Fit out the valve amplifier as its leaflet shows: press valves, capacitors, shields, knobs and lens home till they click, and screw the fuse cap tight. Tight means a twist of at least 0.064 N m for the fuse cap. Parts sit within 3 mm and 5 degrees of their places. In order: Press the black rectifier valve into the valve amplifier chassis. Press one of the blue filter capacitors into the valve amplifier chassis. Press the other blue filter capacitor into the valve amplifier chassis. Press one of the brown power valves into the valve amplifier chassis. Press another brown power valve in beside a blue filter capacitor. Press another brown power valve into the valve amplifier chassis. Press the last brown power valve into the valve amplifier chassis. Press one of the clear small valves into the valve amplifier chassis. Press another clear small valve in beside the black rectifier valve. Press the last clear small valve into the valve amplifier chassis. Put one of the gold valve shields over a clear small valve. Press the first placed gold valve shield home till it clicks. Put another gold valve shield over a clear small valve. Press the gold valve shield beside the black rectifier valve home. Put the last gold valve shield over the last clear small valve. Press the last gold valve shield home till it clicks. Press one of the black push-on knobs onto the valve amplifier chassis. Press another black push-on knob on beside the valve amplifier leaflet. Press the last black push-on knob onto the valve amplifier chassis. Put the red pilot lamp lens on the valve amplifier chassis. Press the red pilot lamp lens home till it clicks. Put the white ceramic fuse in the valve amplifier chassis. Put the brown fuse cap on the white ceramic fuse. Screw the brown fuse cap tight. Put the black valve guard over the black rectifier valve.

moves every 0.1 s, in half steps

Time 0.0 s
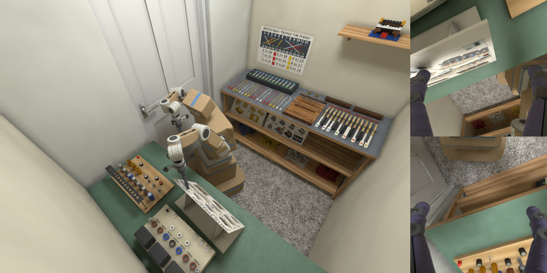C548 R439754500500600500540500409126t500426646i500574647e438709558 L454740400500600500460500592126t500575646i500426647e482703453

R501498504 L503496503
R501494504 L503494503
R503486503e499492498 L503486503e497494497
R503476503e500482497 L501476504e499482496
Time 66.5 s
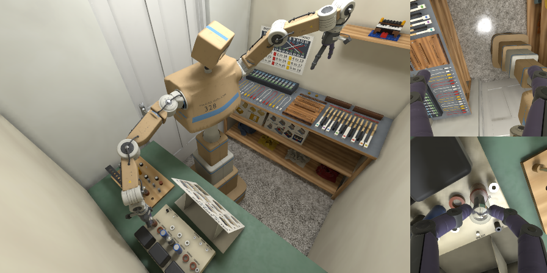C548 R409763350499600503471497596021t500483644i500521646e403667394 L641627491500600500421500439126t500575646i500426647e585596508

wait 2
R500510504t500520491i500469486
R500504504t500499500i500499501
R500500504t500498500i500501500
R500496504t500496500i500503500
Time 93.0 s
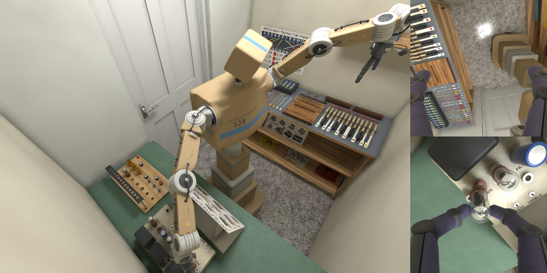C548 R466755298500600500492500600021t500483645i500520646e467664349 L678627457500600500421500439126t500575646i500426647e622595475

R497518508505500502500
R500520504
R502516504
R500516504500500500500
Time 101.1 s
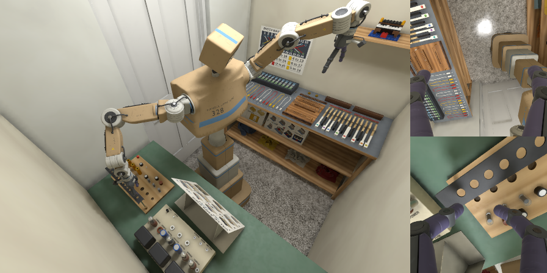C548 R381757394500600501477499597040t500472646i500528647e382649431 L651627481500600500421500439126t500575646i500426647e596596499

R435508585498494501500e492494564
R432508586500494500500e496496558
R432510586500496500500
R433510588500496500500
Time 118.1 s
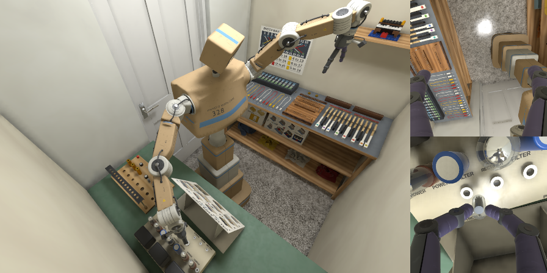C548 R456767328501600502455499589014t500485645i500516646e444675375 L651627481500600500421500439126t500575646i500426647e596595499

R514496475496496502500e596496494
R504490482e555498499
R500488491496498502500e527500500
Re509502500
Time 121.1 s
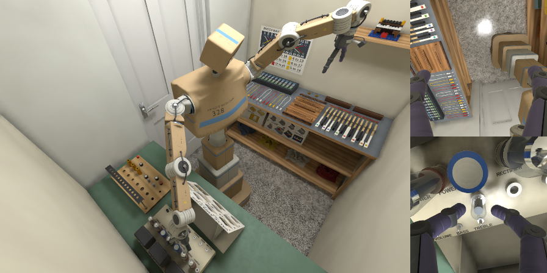C548 R457774324499600501453499588033t500475646i500524646e459680376 L651627481500600500421500439126t500575646i500426647e596596499

R497468508
R495456516500502500500
R491448522
R488442524
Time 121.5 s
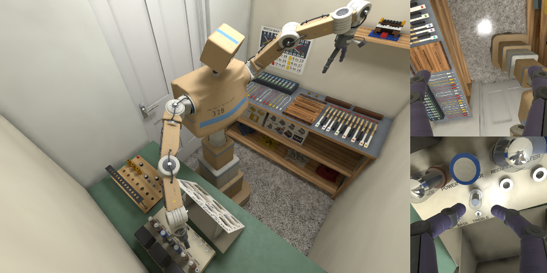C548 R456765326499600500454500589033t500475646i500524646e449673374 L651627481500600500421500439126t500575646i500426647e596596499

R473462545502502499500
R460490567502506499500
R447504585502508499500
R443510592502508499500
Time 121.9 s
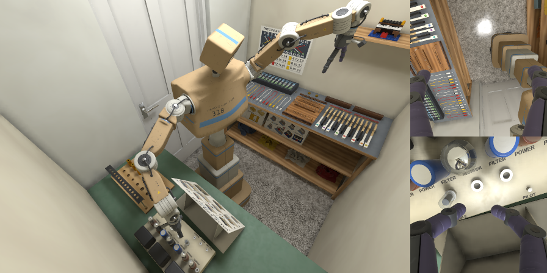C548 R447763339499600500457500590033t500475646i500524646e425669378 L651627481500600500421500439126t500575646i500426647e596596499

R441512595502510499500
R438514599502510499500
R438514599501510497500
R440514598501510497500
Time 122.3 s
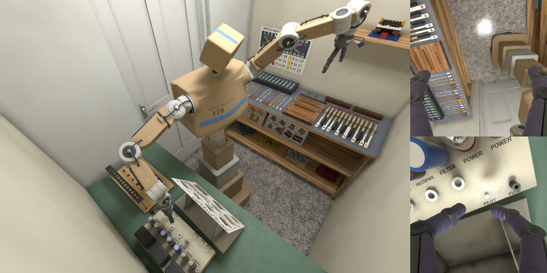C548 R435766358499600499464500593033t500475646i500524646e407664389 L651627481500600500421500439126t500575646i500426647e596596499

R441512595502508499500
R439512596502508499500
R439512596502510499500
R440512593501510497500
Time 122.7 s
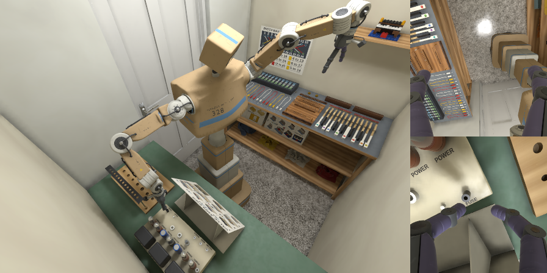C548 R422769377499600500470500595033t500475646i500524646e397656397 L651627481500600500421500439126t500575646i500426647e596596499

R438512594501508497500
R439512592500508500500
R440512593500510500500
R438512594500510500500
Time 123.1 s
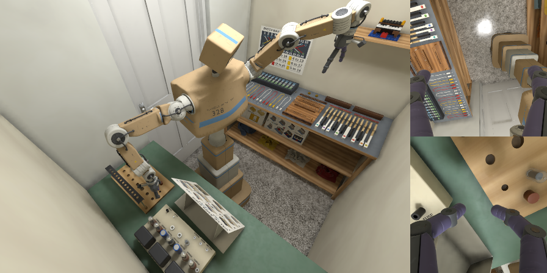C548 R409772395499600500476500597033t500475646i500524646e393650403 L651627481500600500421500439126t500575646i500426647e596596499

R441510591499508498500e490490516
R443510587499508498500
R452510574499508498500
R460512563500506500500
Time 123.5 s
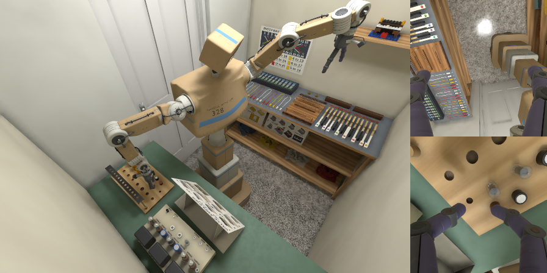C548 R398775412500600500482500598033t500475646i500524646e392649405 L651627481500600500421500439126t500575646i500426647e596596499

R473512543498504501500
R482510527
R492508515
hold
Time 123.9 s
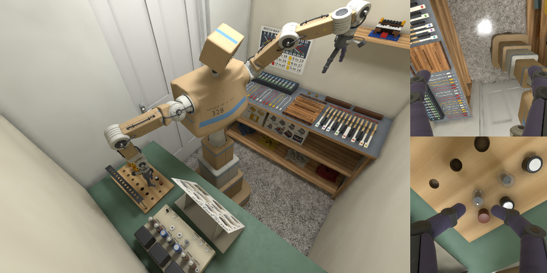C548 R394778416499600500483500599033t500475646i500524646e393653404 L651627481500600500421500439126t500575646i500426647e596596499

hold
hold
R503508501
R504520500
R503528501
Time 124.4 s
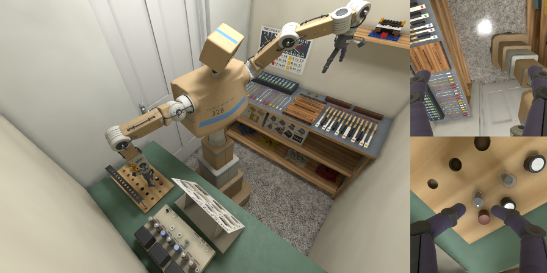C548 R395780416500600499483500599033t500475646i500524646e393655403 L651627481500600500421500439126t500575646i500426647e596596499

R500530500502500499500t500505500i500496500
R501524502
R499514503t500505500i500496500
R500506504t500505500i500496500
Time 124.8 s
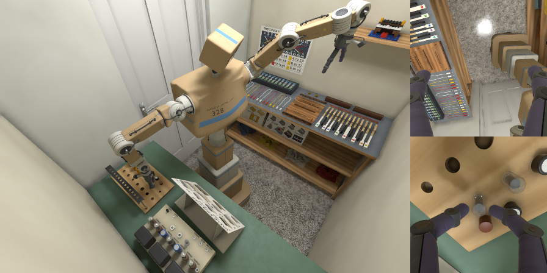C548 R395785416500600500483500599025t500480646i500521646e395661401 L651627481500600500421500439126t500575646i500426647e596596499

Rt500505500i500496500
Rt500505500i500496500
Rt500505500i500496500
Rt500504498i500493498
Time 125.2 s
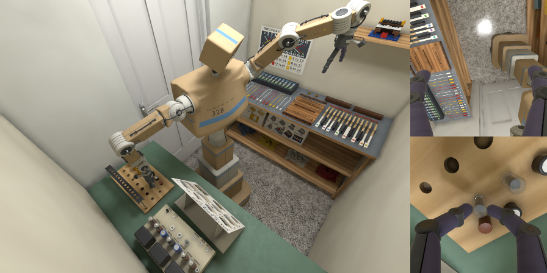C548 R395786416500600500483500599018t500484646i500519647e395662401 L651627481500600500421500439126t500575646i500426647e596596499

Rt500513494i500480491
R501494502t500520489i500469483
R501482502t500522489i500467483
R503468496t500522489i500468483
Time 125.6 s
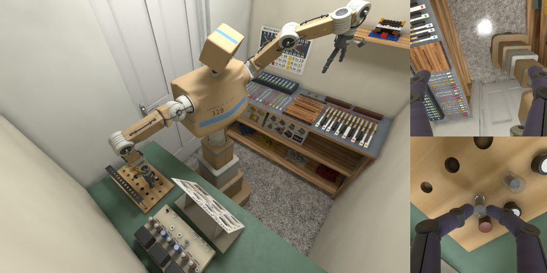C548 R395785416500600500483500599014t500486645i500516646e395660401 L651627481500600500421500439126t500575646i500426647e596596499

R517456476
R535450449500498500500
R548454426500496500500
R555464414500494500500
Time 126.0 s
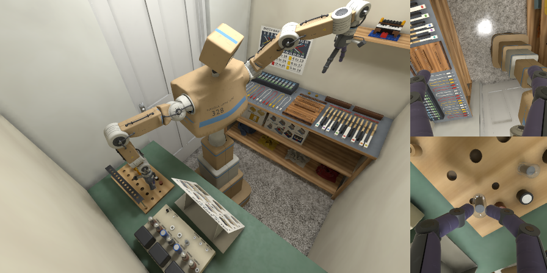C548 R401776406500600500482500598014t500486645i500516645e392650404 L651627481500600500421500439126t500575646i500426647e596596499

R557468410500494500500
R557468410500494500500
R556468411500494500500
R557468408500494500500
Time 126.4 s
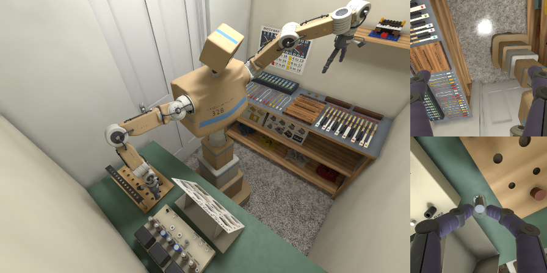C548 R413769387500600500477500597014t500486645i500516645e393649403 L651627481500600500421500439126t500575646i500426647e596596499

R558472412500494500500
R557476410500494500500
R559484409
R562492406500494500500
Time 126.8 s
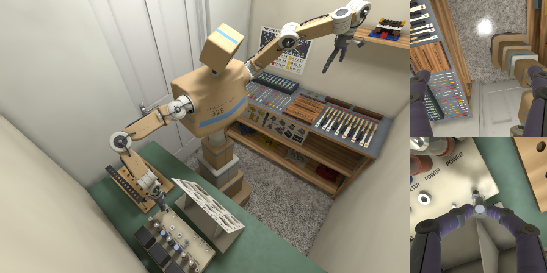C548 R425765367501600500474500596014t500486645i500516645e398657396 L651627481500600500421500439126t500575646i500426647e596596499

R560500407499494503500
R560502407499494503500
R558502412498494501500
R555500418498494501500
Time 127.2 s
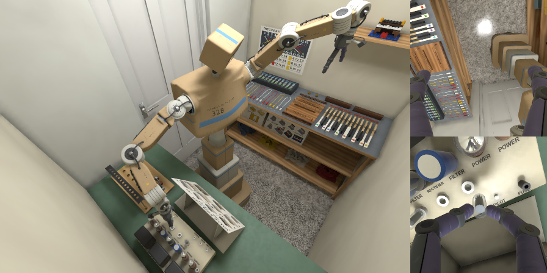C548 R438766348501600501470500595014t500486645i500516645e411668386 L651627481500600500421500439126t500575646i500426647e596596499

R544500433
R535500446498496501500
R524498463
R513496478
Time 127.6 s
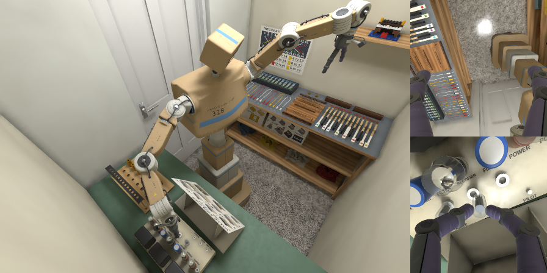C548 R446766336501600501467500594014t500486645i500516645e425673379 L651627481500600500421500439126t500575646i500426647e596596499

R504496491
hold
hold
hold
hold
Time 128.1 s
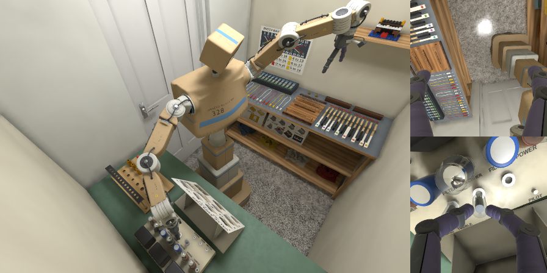C548 R446766334500600500467500594014t500486645i500516645e427673379 L651627481500600500421500439126t500575646i500426647e596596499

hold
hold
R500498504
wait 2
R500496504
hold
R502502504501500502500
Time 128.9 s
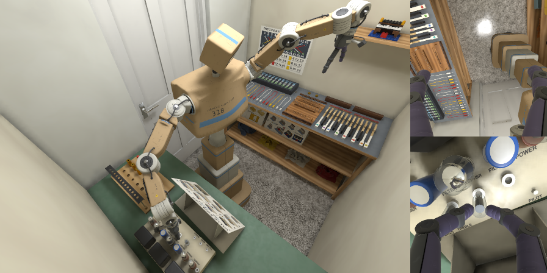C548 R446766334500600500467500594014t500486645i500516645e427673379 L651627481500600500421500439126t500575646i500426647e596596499

R504512503504500503500
R504520503
R504520503
R500518504
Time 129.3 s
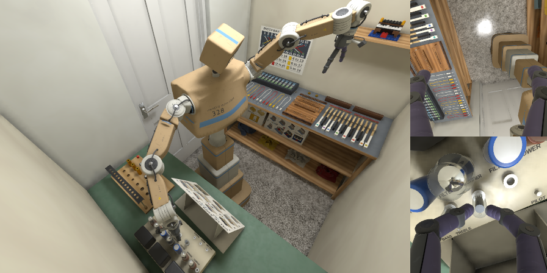C548 R447771334499600502467498594014t500486645i500516645e432675378 L651627481500600500421500439126t500575646i500426647e596596499

R500516504500500500500
R500516504
R500518504
R500516504
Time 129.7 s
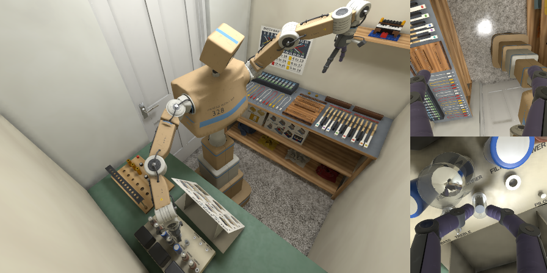C548 R447774334499600502467498594014t500486645i500516645e434677378 L651627482500600500421500439126t500575646i500426647e596596499

hold
hold
R498504505t500516493i500475489
R500500504t500506498i500491497
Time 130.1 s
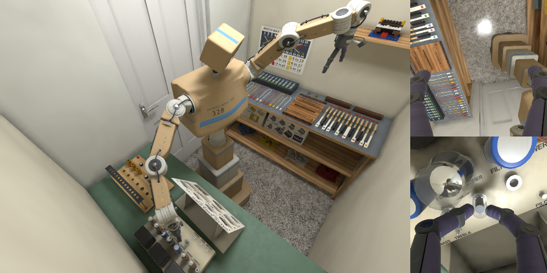C548 R447774334499600502467498594014t500486645i500517645e435677378 L652627481500600500421500439126t500575646i500426647e596596499

R500498504t500499500i500501500
R500496504t500497500i500503500
Rt500495500i500504500
R498494505t500491500i500507500
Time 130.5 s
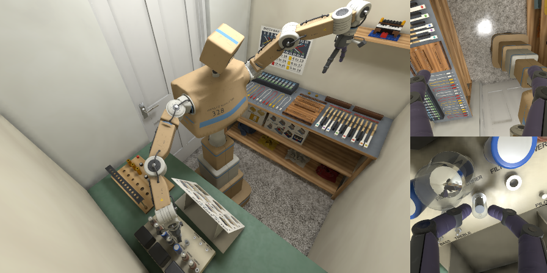C548 R447774334499600502467498594022t500481645i500521646e434677378 L651627481500600500421500439126t500575646i500426647e596596499

R500494504i500505501
Rt500495501
R502494504
R500482504
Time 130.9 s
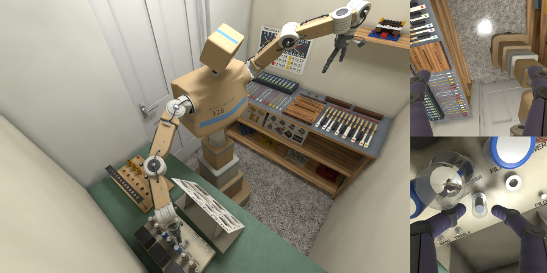C548 R447773334499600502467498594033t500475646i500525646e434677378 L651627481500600500421500439126t500575646i500426647e596596499

R500466504
R500440504
R500420504
R500408504
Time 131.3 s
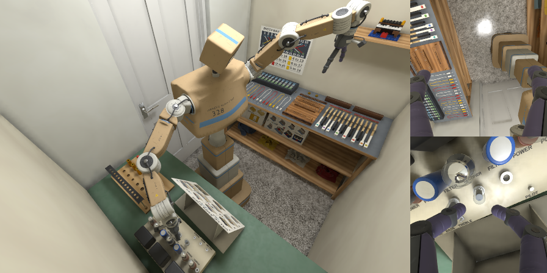C548 R447761334499600502467498594033t500475646i500525646e428671378 L651627481500600500421500439126t500575646i500426647e596596499

R500410504e487452493
R500422504e493456495
R500438504e500462491
R500458504
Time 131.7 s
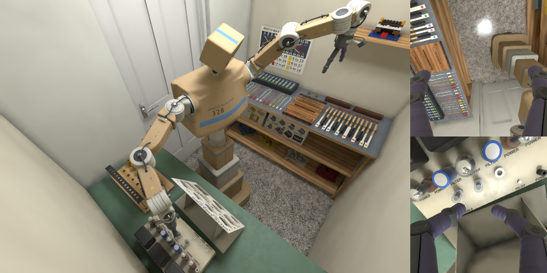C548 R447746334499600502467498594033t500475646i500525646e424662378 L651627481500600500421500439126t500575646i500426647e596596499

R500472504
hold
hold
hold
L500500504
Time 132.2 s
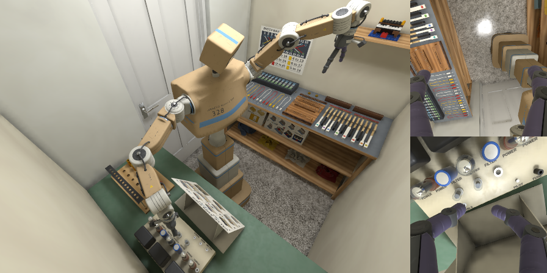C548 R447744334499600502467498594033t500475646i500525646e424661378 L651627481500600500421500439126t500575646i500426647e596596499

R502506504e509508495 L500508504e503510501
R502522504e509524495 L500524504e503526501
R500538504e507540496 L500540504e502540499
R500548504e507548496 L500552504e501544497
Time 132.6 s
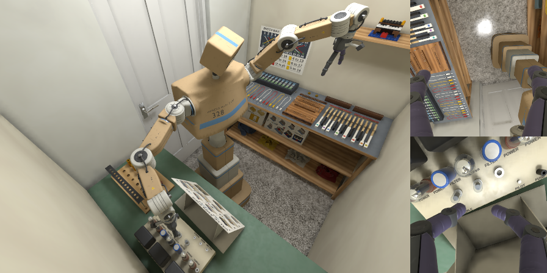C548 R447749334499600502467498594033t500475646i500525646e424665377 L651632481500600500421500439126t500575646i500426647e596600499

R502548504e507546496 L500552504e500544496
R500542504e507544496 L498544505e503544496
R500534504e505542497 L498538505e503544496
R500534504e505542497 L498536505e505546497
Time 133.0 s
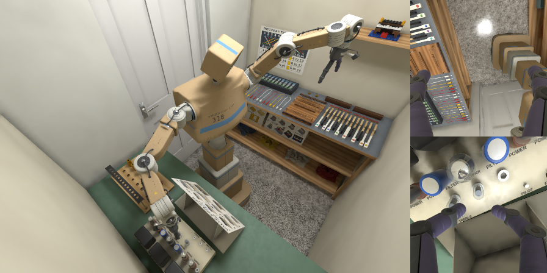C548 R447759334499600502467498594033t500475646i500525646e424674377 L651642481500600500421500439126t500575646i500426647e595608499

R499524503e505536497 L500526504e509548495
Le510532497
R502498504
hold
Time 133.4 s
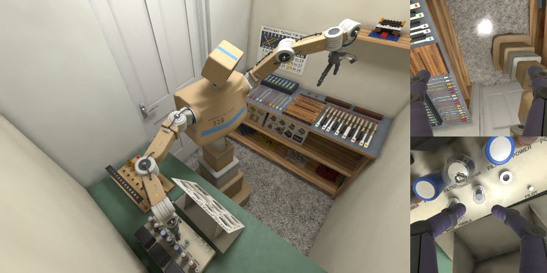C548 R447762334499600502467498594033t500475646i500525646e424679377 L651645481500600500421500439126t500575646i500426647e596614499

hold
hold
R492500515
R481502530500502500500
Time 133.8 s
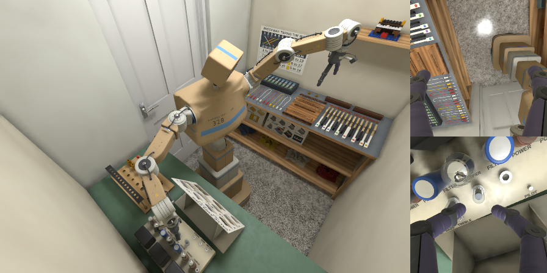C548 R447763335499600502467498594033t500475646i500525646e423679378 L651645481500600500421500439126t500575646i500426647e596613499

R465504554500506500500 L498500505
R452506574500508500500
R443510587500510500500
R441512591500510500500
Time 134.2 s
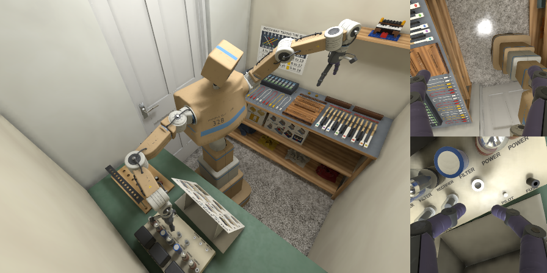C548 R437765348499600502472498596033t500475646i500525646e408677387 L651645481500600500421500439126t500575646i500426647e595613499

R440510593500510500500
R438510594501510497500
R438512594501510497500
R439512592501510497500e449472571
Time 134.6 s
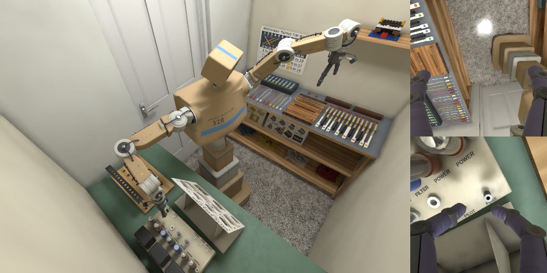C548 R424768367499600501479499598033t500475646i500525646e395671401 L651645481500600500421500439126t500575646i500426647e596614499

R439510592500510500500
R439510592500510500500
R439510592500510500500
R439512592499510498500e474472576
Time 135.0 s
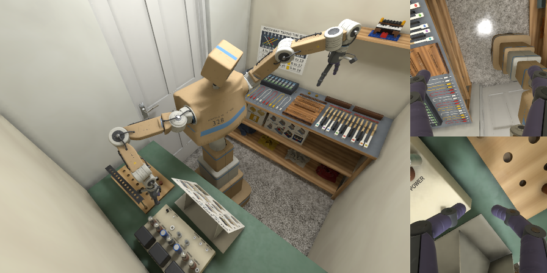C548 R411771385499600501486499599033t500475646i500525646e387664416 L651645481500600500421500439126t500575646i500426647e596614499

R440510593499510498500e480476575
R440510593500510500500e483476576
R438510594500510500500e487478576
R439512592499510498500e492482573
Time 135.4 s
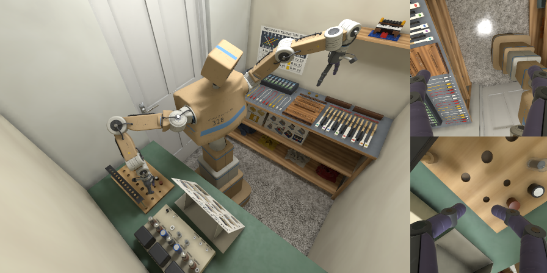C548 R399774404499600501493499600033t500475646i500525646e383659432 L651645481500600500421500439126t500575646i500426647e596613499

R440512589499508498500e496486572
R448508578500508500500e499492564
R456508567500508500500
R465508554500506500500
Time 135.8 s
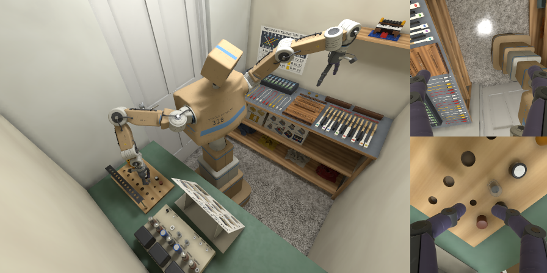C548 R387776420500600501499499600033t500475646i500525646e382657445 L651645481500600500421500439126t500575646i500426647e596614499

R476504537500504500500
R485502523
R493500513
hold
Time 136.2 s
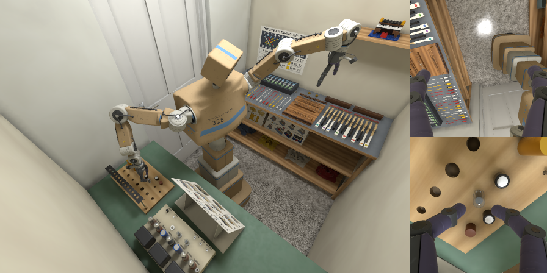C548 R384778425500600501501499600033t500475646i500525646e382657449 L651645481500600500421500439126t500575646i500426647e596614499

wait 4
R501498502
hold
hold
hold
R501508502
R502520504498500501500
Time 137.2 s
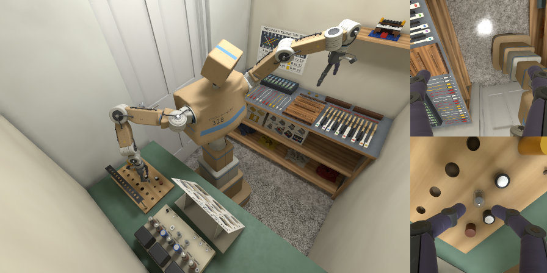C548 R384778425500600501501499600033t500475646i500525646e382658449 L651645481500600500421500439126t500575646i500426647e596614499

R501528502
R499530503t500505500i500495500
R501524502
R501514502t500505500i500495500
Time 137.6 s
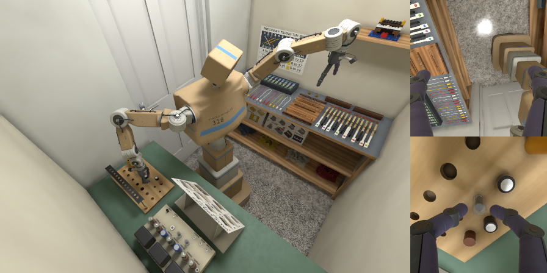C548 R384785425500600500501500600027t500478646i500522646e381663447 L651645481500600500421500439126t500575646i500426647e596614499

R501506502t500505500i500495500
Rt500505500i500495500
Rt500505500i500495500
Rt500501500i500499500
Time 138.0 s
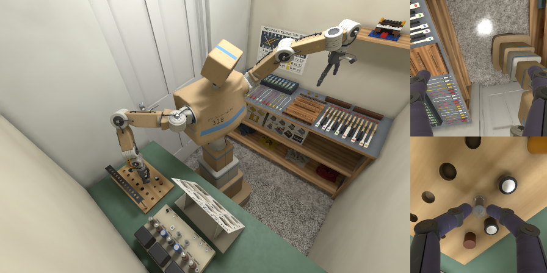C548 R384786425500600500501500600018t500483647i500518647e381664447 L651645481500600500421500439126t500575646i500426647e596614499

Rt500509496i500486495
Rt500517492i500474488
R500496504t500523488i500466481
R501482502
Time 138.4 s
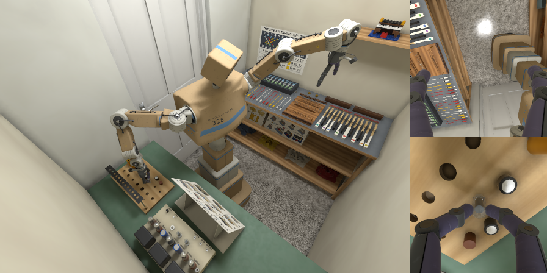C548 R384786425500600500501500600014t500485645i500516646e381664447 L651645481500600500421500439126t500575646i500426647e596614499

R504468498t500523489
R517458476500498500500t500522489i500467482e504472494
R535454449500494500500
R548460426500490500500
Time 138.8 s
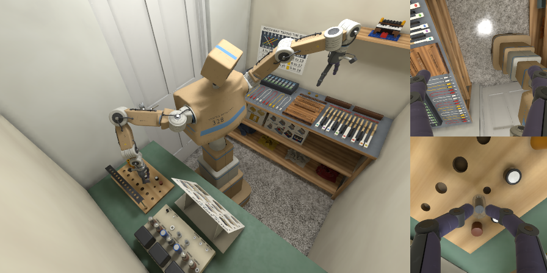C548 R387778419499600500499500600014t500486645i500516646e382659445 L651645481500600500421500439126t500575646i500426647e596614499

R556470416500488500500
R558476407500488500500e505508426
R558476407500488500500e508516427
R557476410499490498500e511518429
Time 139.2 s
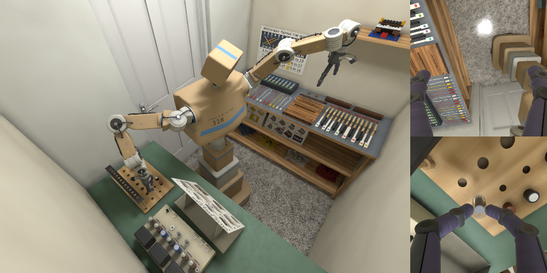C548 R399773401499600500491500600014t500486645i500516646e383659431 L651645481500600500421500439126t500575646i500426647e596614499

R560476411499490498500e515522427 L501498506
R558476412500488500500e517526428
R557474410500488500500
R558474407500488500500
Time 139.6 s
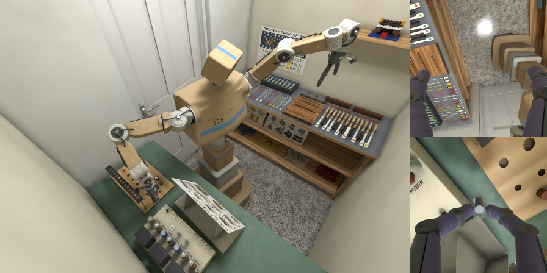C548 R411768382500600500483500599014t500486645i500516646e387664416 L651645481500600500421500439126t500575646i500426647e596614499

R559478409500488500500
R561484408500488500500
R559492409498490501500
R558496412498490501500
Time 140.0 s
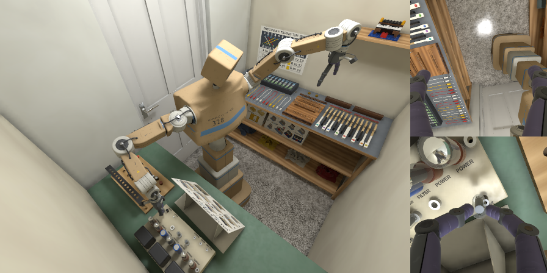C548 R424765362501600500475500597014t500486645i500516646e395671400 L651645481500600500421500439126t500575646i500426647e596614499

R551500420498490501500
R544502433498490501500
R534502447498492501500
R522498464
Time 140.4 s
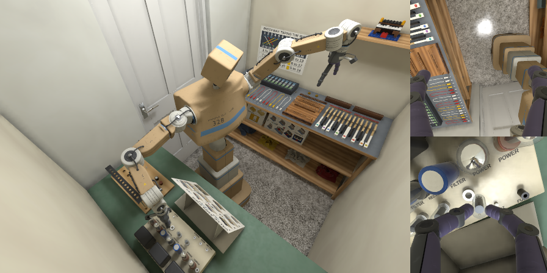C548 R433766347501600501469500595014t500486645i500516646e406677389 L651645481500600500421500439126t500575646i500426647e596614499

R513496482498498501500
R508496494
hold
hold
